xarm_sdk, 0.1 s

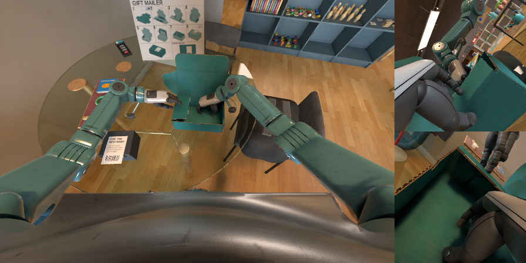R 541 -45 17, 1 0 -100, 19 98 0, 28, tips 15 16 124, 16 74 124, 6 43 73. L 536 103 83, 22 -55 -81, 8 83 -55, 24, tips 15 -21 124, 14 -76 126, 7 -44 74. Base. Head 0 62. Camera 141 0 564, 47 0 -88, 0 -100 0
right.set_servo_cartesian([540.6, -44.8, 17.0, -179.9, 0.5, 168.8])
right.set_gripper_position(245)
right.move_thumb(15.4, 16.0, 124.1)
right.move_index(15.5, 73.8, 124.5)
right.move_middle(6.4, 43.5, 73.5)
left.set_servo_cartesian([535.8, 103.1, 83.3, -145.8, 13.0, -176.9])
left.set_gripper_position(208)
left.move_thumb(14.9, -21.4, 124.1)
left.move_index(14.3, -76.3, 125.5)
left.move_middle(6.5, -43.6, 74.0)
base.move(0.0, 0.0, 0.0)
head.move(0.0, 61.9)

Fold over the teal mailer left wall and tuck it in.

right.set_servo_cartesian([539.3, -47.3, 2.6, -180.1, 0.2, 168.7])
right.set_gripper_position(238)
right.move_thumb(14.7, 17.8, 124.4)
right.move_index(14.8, 76.2, 124.9)
right.move_middle(6.4, 43.5, 73.6)
left.set_servo_cartesian([537.0, 99.9, 75.8, -157.6, 13.9, -179.2])
left.set_gripper_position(24)
left.move_thumb(15.9, -37.4, 121.1)
left.move_index(16.3, -59.3, 122.5)
left.move_middle(6.5, -43.6, 71.0)
base.move(-0.1, 0.0, 0.0)
